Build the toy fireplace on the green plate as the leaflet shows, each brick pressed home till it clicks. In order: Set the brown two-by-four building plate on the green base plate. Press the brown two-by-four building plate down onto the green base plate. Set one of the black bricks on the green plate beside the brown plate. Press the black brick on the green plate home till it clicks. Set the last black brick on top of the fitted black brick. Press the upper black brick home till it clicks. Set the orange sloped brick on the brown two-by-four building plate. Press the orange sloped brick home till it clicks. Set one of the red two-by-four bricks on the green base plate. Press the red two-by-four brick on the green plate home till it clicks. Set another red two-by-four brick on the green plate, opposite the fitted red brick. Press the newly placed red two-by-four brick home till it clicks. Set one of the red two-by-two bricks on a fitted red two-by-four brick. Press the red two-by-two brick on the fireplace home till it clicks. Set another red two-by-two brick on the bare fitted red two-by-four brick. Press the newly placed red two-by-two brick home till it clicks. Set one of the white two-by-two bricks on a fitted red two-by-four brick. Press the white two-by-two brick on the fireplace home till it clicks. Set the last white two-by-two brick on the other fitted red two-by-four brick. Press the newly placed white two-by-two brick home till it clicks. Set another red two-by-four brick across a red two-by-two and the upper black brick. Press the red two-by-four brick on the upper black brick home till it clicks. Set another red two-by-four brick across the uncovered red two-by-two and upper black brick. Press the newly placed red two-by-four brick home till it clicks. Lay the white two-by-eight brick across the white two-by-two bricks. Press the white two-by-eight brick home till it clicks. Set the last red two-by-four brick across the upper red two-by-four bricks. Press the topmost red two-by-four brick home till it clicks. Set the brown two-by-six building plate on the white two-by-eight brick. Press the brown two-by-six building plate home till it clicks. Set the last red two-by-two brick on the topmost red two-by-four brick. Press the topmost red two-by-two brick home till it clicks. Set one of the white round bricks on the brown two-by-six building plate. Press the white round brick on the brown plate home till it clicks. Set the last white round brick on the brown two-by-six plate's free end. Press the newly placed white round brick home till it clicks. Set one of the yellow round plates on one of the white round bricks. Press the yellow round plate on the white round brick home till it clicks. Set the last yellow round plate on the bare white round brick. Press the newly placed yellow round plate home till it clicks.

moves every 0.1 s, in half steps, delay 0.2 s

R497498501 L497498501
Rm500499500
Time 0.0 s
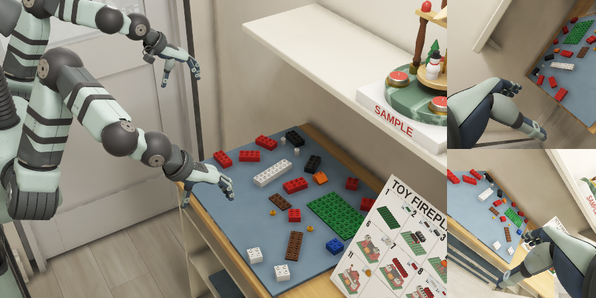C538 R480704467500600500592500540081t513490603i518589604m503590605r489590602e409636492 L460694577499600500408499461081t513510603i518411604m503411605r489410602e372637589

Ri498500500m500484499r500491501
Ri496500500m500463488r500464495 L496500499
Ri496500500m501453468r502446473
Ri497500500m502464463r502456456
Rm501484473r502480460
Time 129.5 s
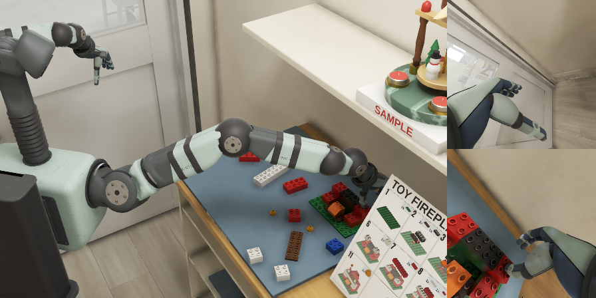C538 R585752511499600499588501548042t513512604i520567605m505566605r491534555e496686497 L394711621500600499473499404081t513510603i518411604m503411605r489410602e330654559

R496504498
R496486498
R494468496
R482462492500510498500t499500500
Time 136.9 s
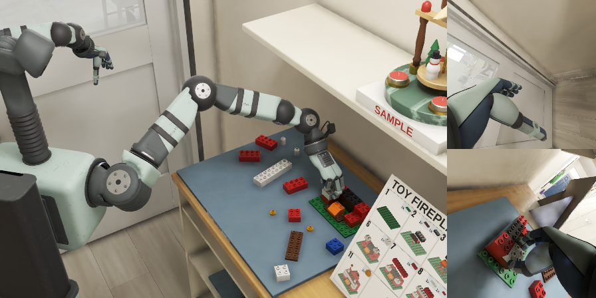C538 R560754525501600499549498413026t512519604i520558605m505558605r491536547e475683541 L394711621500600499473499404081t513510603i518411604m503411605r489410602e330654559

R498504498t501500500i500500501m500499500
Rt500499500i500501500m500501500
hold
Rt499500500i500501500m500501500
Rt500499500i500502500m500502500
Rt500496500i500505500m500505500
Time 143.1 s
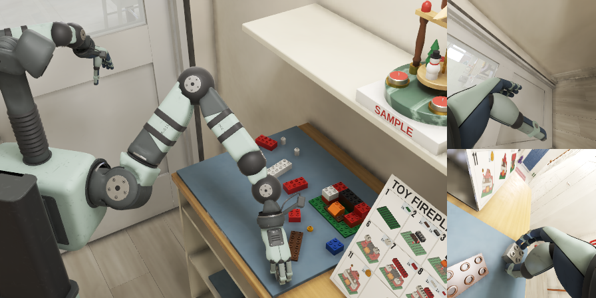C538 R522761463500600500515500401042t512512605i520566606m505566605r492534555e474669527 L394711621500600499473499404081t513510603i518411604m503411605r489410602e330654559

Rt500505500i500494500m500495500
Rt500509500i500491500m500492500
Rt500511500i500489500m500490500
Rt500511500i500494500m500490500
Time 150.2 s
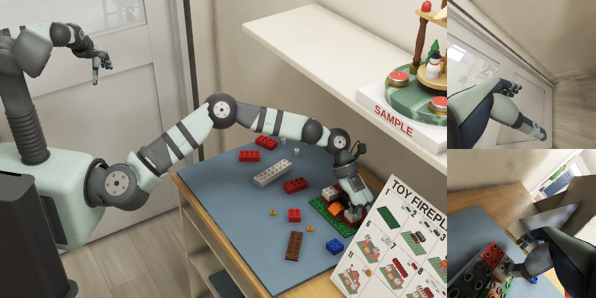C538 R574752498501600501546501411040t513513604i520567606m506566605r492533555e489686525 L394711621500600499473499404081t513510603i518411604m503411605r489410602e330654559

R496496498t499499501
hold
hold
R494486502
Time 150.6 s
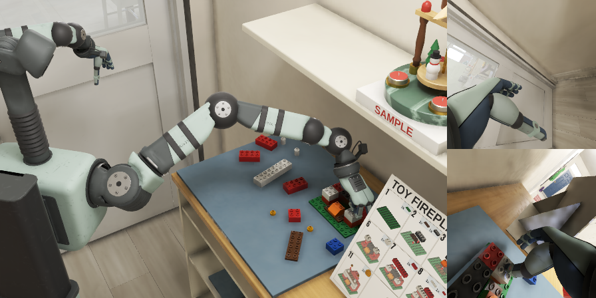C538 R574752498500600500546500411042t513512605i520567606m506566605r492533555e488686525 L394711621500600499473499404081t513510603i518411604m503411605r489410602e330654559

R490476508
R476476522t500500499
R462482540500502500500
R447492560e456484548
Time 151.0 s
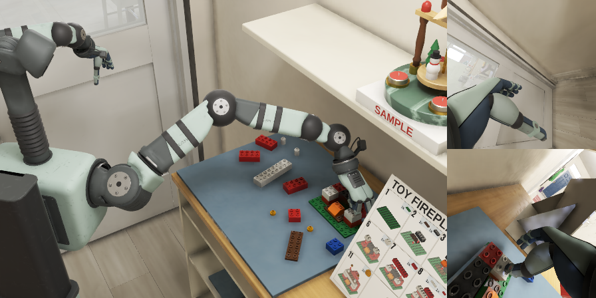C538 R573749499500600500546500411042t512512605i520567606m506566605r492533555e487684526 L394711621500600499473499404081t513510603i518411604m503411605r489410602e330654559

R435498575500502500500
R429500583500504500500
R429500581
R429506581502502500500
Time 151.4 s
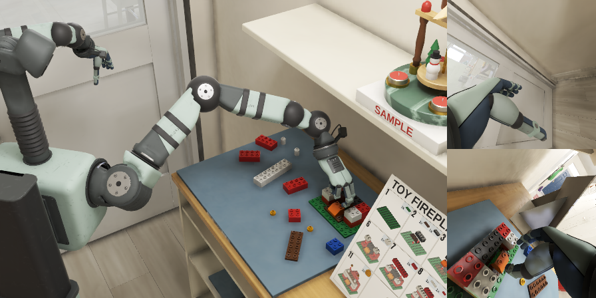C538 R561747514500600499545499411042t512512604i520567606m506566605r492533555e478680535 L394711621500600499473499404081t513510603i518411604m503411605r489410602e330654559

R429510581502502500500
R433516577500502500500
R441522567
R456520548500502502500
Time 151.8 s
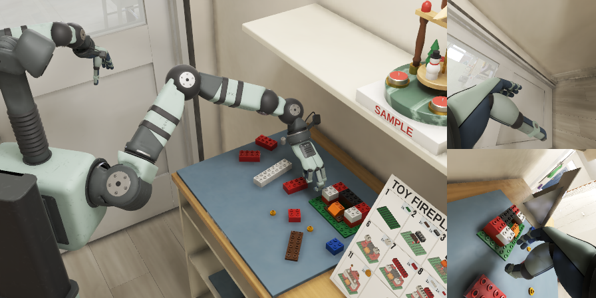C538 R546749532501600500543500410042t512512604i520567606m506566605r492533555e465676544 L394711621500600499473499404081t513510603i518411604m503411605r489410602e330654559

R472514530
R486506512
hold
hold
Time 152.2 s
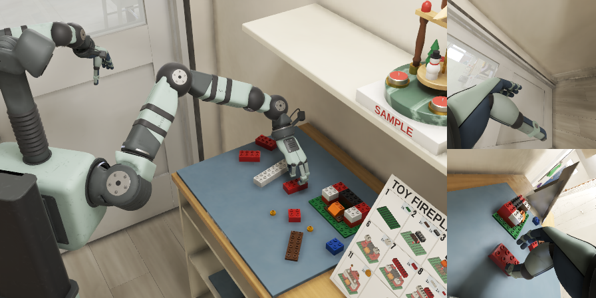C538 R538753542500600500542500409042t512512604i520567606m506566605r492533555e459677548 L394711621500600499473499404081t513510603i518411604m503411605r489410602e330654559

hold
R498518500
R496536502
R498534502500502500500
R498522500
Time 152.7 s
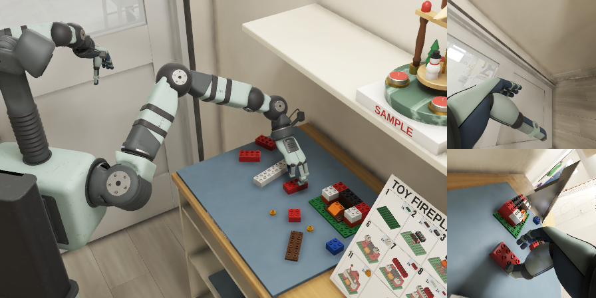C538 R538753542500600500542500409042t512512604i520567606m506566605r492533555e459677549 L394711621500600499473499404081t513510603i518411604m503411605r489410602e330654559

hold
hold
hold
R498498498
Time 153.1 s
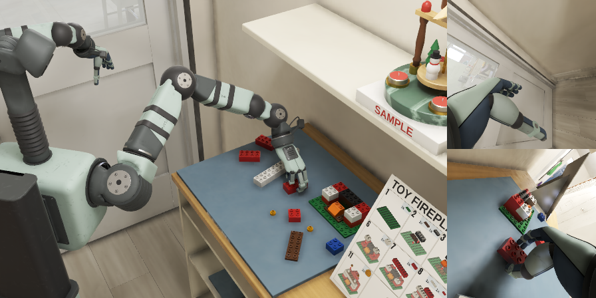C538 R538760542500600500541500409042t512512604i520567606m506566605r492533555e461680550 L394711621500600499473499404081t513510603i518411604m503411605r489410602e330654559

Rt500502500i500498499m500499500
Rt500505500i500495499m500495500
Rt500509500i500492500m500492500
Rt500511500i500490500m500489500
Rt500511500i500489500m500490500
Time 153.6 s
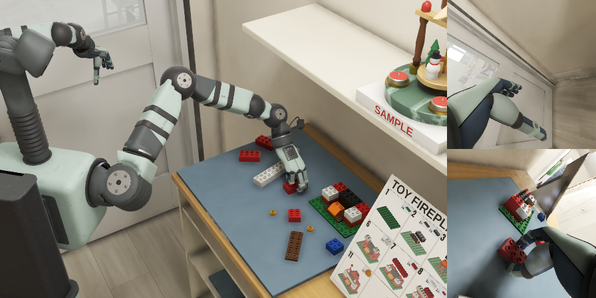C538 R538760542500600500541500409036t512515604i520563605m506563605r492533555e461680550 L394711621500600499473499404081t513510603i518411604m503411605r489410602e330654559

Rt501503499i500500499m499499499
Rt501510497i499498499m499497498r500501498
Rt502518495i499495498m499494497r500500497
R498496498500498498500m500493497
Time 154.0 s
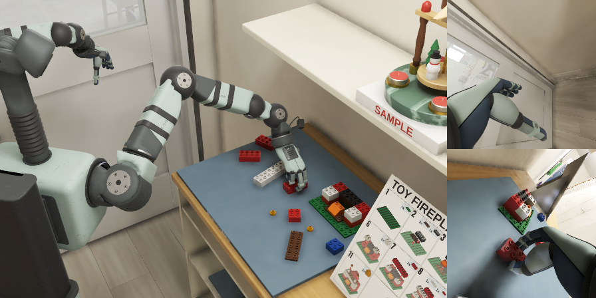C538 R538760542500600500541500409028t512518605i520558606m506558606r492533555e461680549 L394711621500600499473499404081t513510603i518411604m503411605r489410602e330654559

R504486496500490500500t501518495i499490498m500490497r500500498
R512474492500478500500r500500498e490494500
R524460484500458500500r500500498e484484496
R536448478500440500500r500500498e488474488
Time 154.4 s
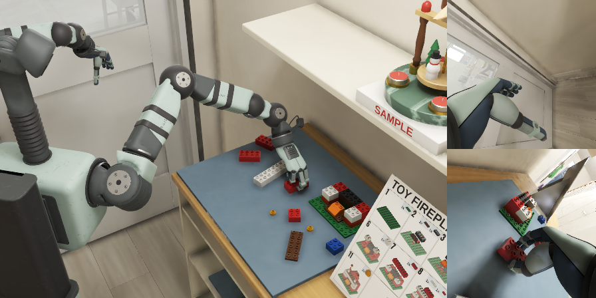C538 R539758542500600500546500411026t513520604i520559605m505559605r492534552e460679549 L394711621500600499473499404081t513510603i518411604m503411605r489410602e330654559

R544444474502428500500e498468478
R550450470500422500500r500501498
R552462468500418500500
R550476470500418500500
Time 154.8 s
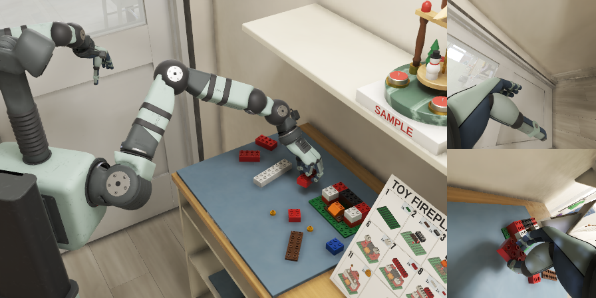C538 R548748537500600500582500442026t513520604i520559605m505559605r492534550e458674547 L394711621500600499473499404081t513510603i518411604m503411605r489410602e330653559

R550488470500418500500
R550494472500418500500r500501499
R548502472500422500500
R542510474498432500500
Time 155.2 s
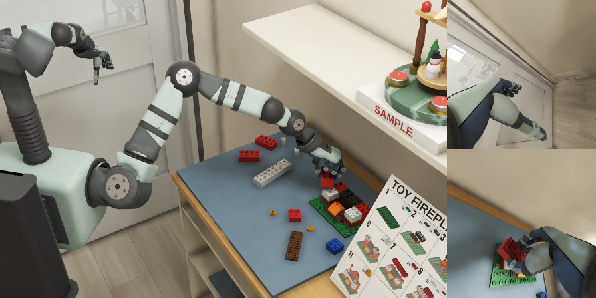C538 R559744530500600500600500500026t513520604i520559605m505559605r492535548e467668535 L394711621500600499473499404081t513510603i518411604m503411605r489410602e330653559

R530514480498450500500
R516512488500468500500
R504504496502486498500
hold
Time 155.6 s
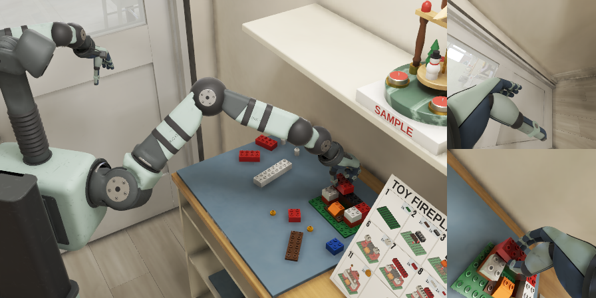C538 R568747525500600500590501544026t513520604i520559605m505559605r492536547e482671519 L395711621500600499473499404081t513510603i518411604m503411605r489410602e330654559

R496498498500500500500
R498498498
hold
hold
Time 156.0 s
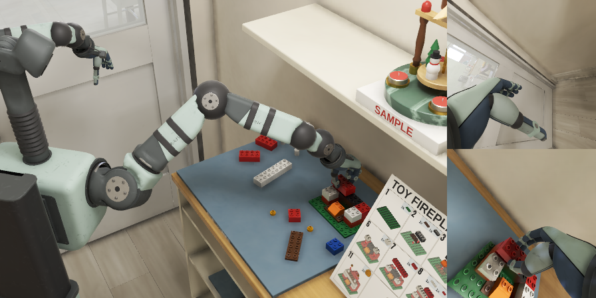C538 R568748525500600500588500547026t513520604i520559605m505559605r492536547e484672516 L394711621500600499473499404081t513510603i518411604m503411605r489410602e330654559

R498500498500498500500
R498502498502494500500
R500502498
R502502498
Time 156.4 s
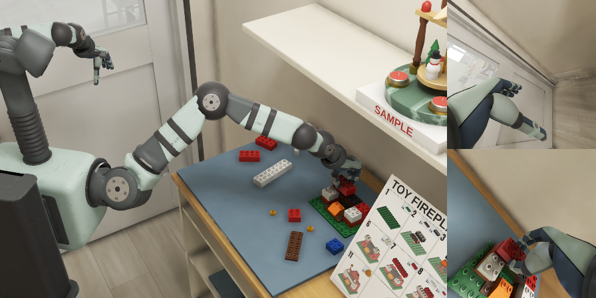C538 R569748525500600500588500548026t513520604i520559605m505559605r492536547e484673516 L394711621500600499473499404081t513510603i518411604m503411605r489410602e330654559

R500502500
R500502498
R500506498
R498508498
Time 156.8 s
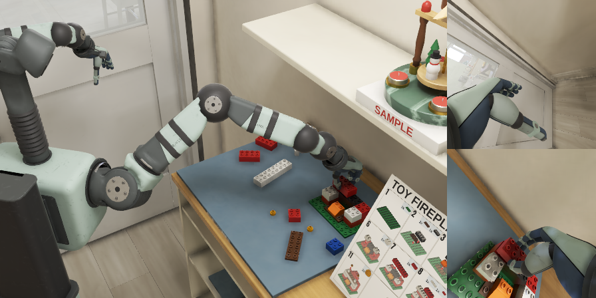C538 R569749525500600501587500549026t513520604i519559605m505559605r492536547e485674515 L394711621500600499473499404081t513510603i518411604m503411605r489410602e330654559

R498508498
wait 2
R498504498
R498500498
R496500500
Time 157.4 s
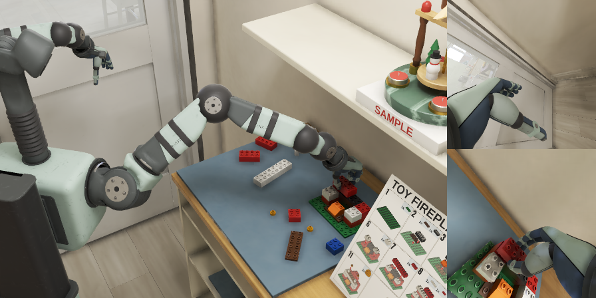C538 R569749525500600501587499550026t512519604i519559605m505558605r492536547e486674515 L394711621500600499473499404081t513510603i518411604m503411605r489410602e330654559

R494502500
R494506500
R494508498
R496508498
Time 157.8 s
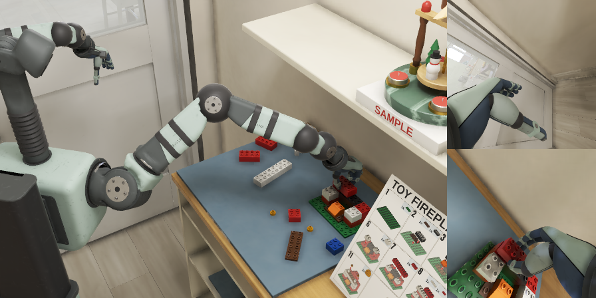C538 R569749526500600501587499549026t512520604i519559605m505558605r492536547e485674515 L394711621500600499473499404081t513510603i518411604m503411605r489410602e330654559

hold
R496508498
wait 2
R498504498500502500500
R498500498
R496500498
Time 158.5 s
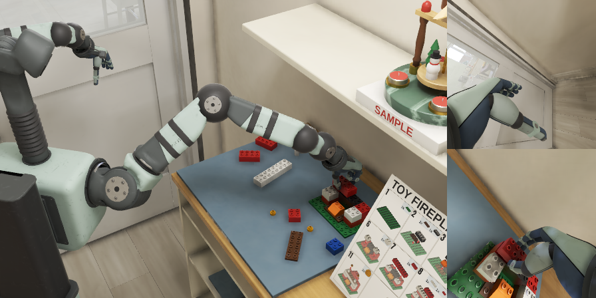C538 R569749526501600501587499549026t512520604i519559605m505559605r492536547e485674515 L394711621500600499473499404081t513510603i518411604m503411605r489410602e330654559

R494502498
R494506498
R494508498
R496510498
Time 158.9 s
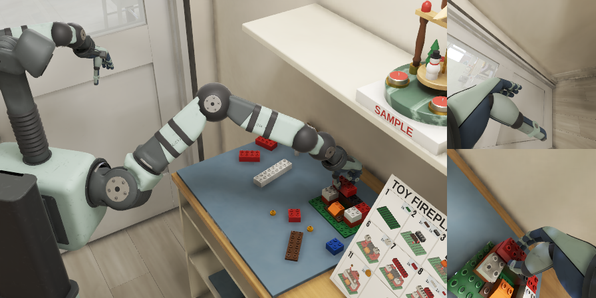C538 R569749526501600501587499549026t512520604i519559605m505559605r492536547e485673515 L394711621500600499473499404081t513510603i518411604m503411605r489410602e330654559

hold
R496508498
hold
Rt501513497i500494499m500493498
Rt500505499i500498499m500497499
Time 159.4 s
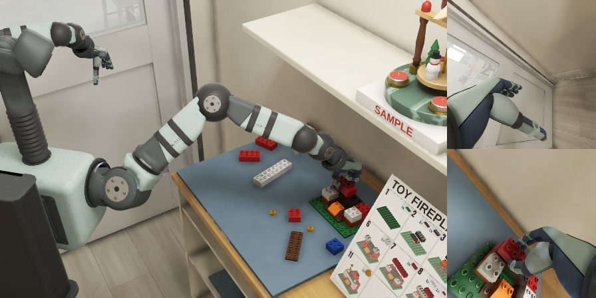C538 R569749526501600501587498549026t512520604i519559605m505559605r492536547e485674516 L394711621500600499473499404081t513510603i518411604m503411605r489410602e330654559

Rt500499500i500501500m500501500
hold
Rt500499500i500501500m500501500
Rm500501500
R496496498t500498500i500503500m500503500
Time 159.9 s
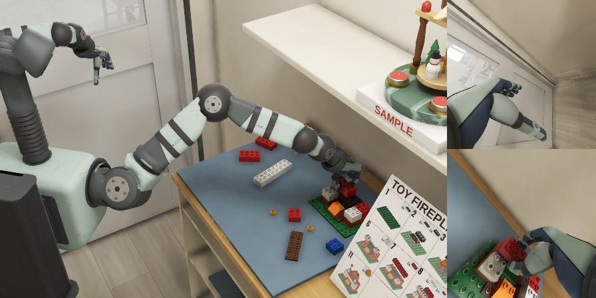C538 R569750526500600501587499549030t512518604i520560605m506560605r492536547e485674516 L394711621500600499473499404081t513510603i518411604m503411605r489410602e330654559

Rt500494500i500506500m500506500r500499502
Rt501494500r500499504
Rt501496500r500499505
Rr500499505
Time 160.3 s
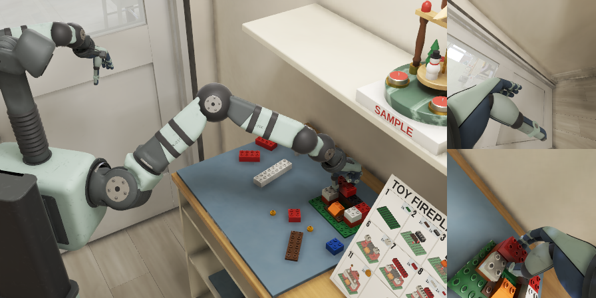C538 R569750525500600501587499549037t512514604i520564605m506564605r492535548e485674516 L394711621500600499473499404081t513510603i518411604m503411605r489410602e330654559

Rr500499504
R498496498
R498486498
R498476500r500500501
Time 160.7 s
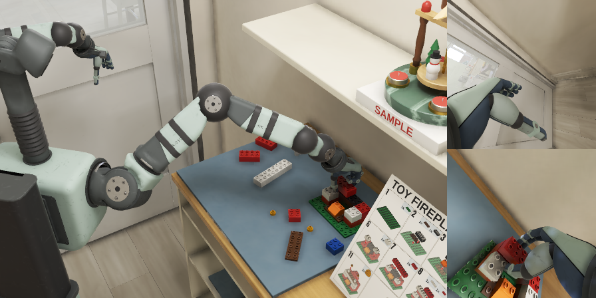C538 R569750525500600501587499549042t512512604i520566605m506566605r492534554e485674516 L394711621500600499473499404081t513510603i518411604m503411605r489410602e330654559

R502468502
R508468504498500500500
R518480510
R526494514
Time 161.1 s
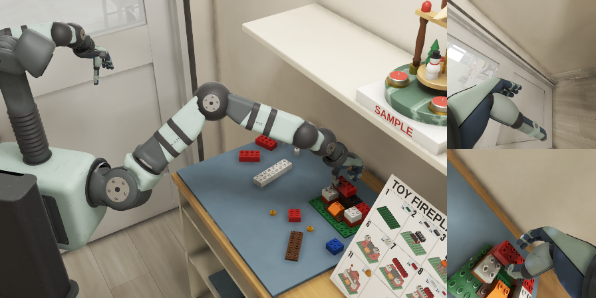C538 R570745526500600501587499549042t512512604i520566605m506566605r492533555e484672515 L394711621500600499473499404081t513510603i518411604m503411605r489410602e330654559

R522504510
R514506506500500500500
R504506502
R498510500
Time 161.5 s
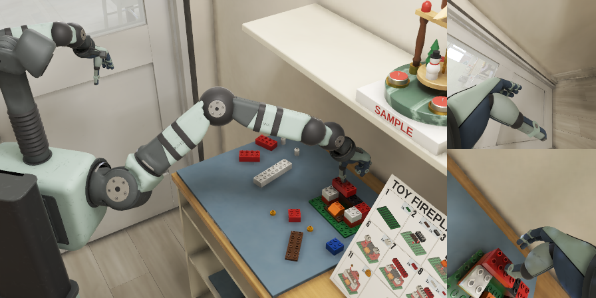C538 R574744528500600500587500549042t512512604i520566605m506567605r492533555e487675514 L394711621500600499473499404081t513510603i518411604m503411605r489410602e330654559

R496516500
R496524498
R498532496
R500540496t501501501
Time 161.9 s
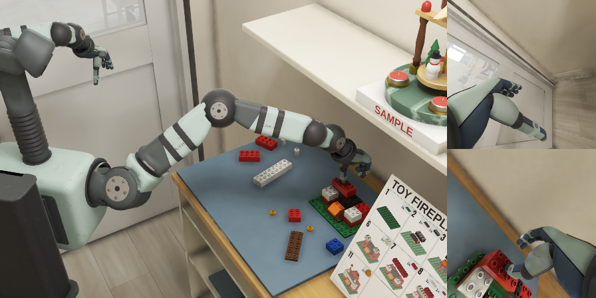C538 R575746529501600500587499549043t512511604i520566605m506567605r492533555e488677514 L394711621500600499473499404081t513510603i518411604m503411605r489410602e330653559

R500542496
Rt503501501
R502520494t504500502
R502504494t505500502e498500504
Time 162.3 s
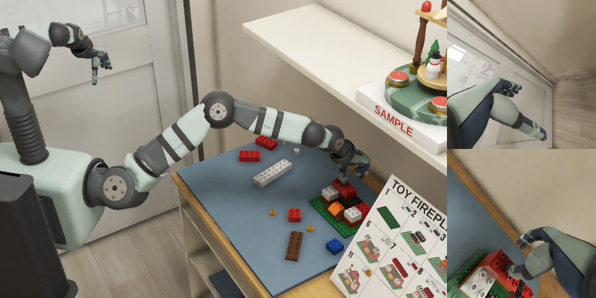C538 R575747529501600499587500549041t510513603i520566605m506567605r492533555e489678514 L393711621500600499473499404081t513510603i518411604m503411605r489410602e330653559

R502500494
Rt504500501
hold
hold
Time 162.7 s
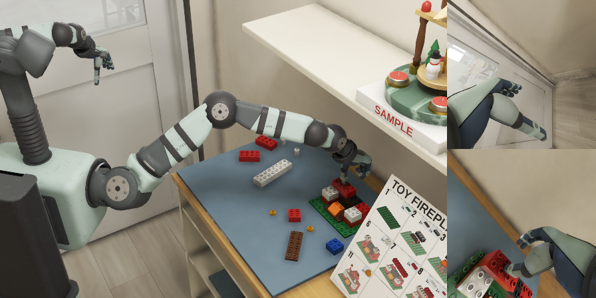C538 R575747529499600499587501549043t513511605i520566605m506567605r492533555e488678514 L395711621500600499473499404081t513510603i518411604m503411605r489410602e330654559

R498494500t502500500
R496484502
R488474510500498500500t500500499
R474468524500496500500t498500499
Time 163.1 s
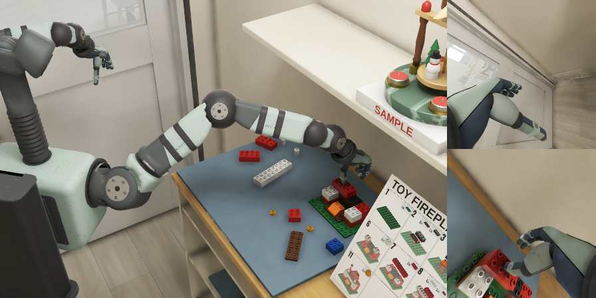C538 R575747529500600500587500549041t514512606i520566605m506567605r492533555e488678514 L394711621500600499473499404081t513510603i518411604m503411605r489410602e330654559

R454476548500494498500
R437490571500490498500
R425504587500486500500
R421510593500486502500
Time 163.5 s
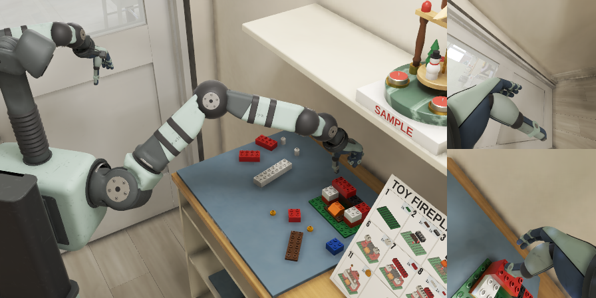C538 R568741537500600500585500552041t513513605i520566605m506567605r492533555e483673518 L394711621500600499473499404081t513510603i518411604m503411605r489410602e330654559

R419516593500486502500
R419520593500486500500
R417522593500484500500
R417522593500484500500
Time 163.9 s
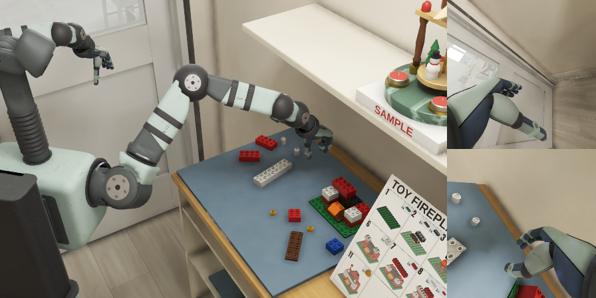C538 R552744557500600500579500561041t513512605i520566605m506567605r492533555e471669531 L394711621500600499473499404081t513510603i518411604m503411605r489410602e330654559

R419522593502486500500e446514552
R419524593500486502500
R423522589500486502500
R433516579500488500500
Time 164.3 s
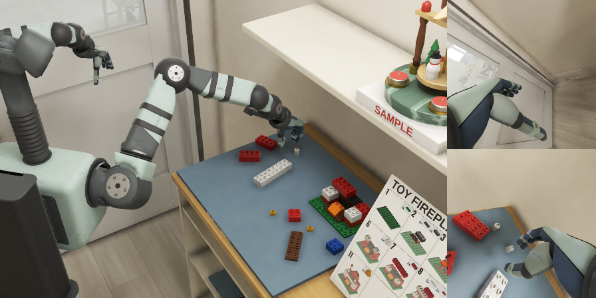C538 R534749578500600500572500569041t513512605i520566605m506567605r492533555e459670542 L394711621500600499473499404081t513510603i518411604m503411605r489410602e330654559

R450512554500492500500
R468506532502494500500
R484502514
hold
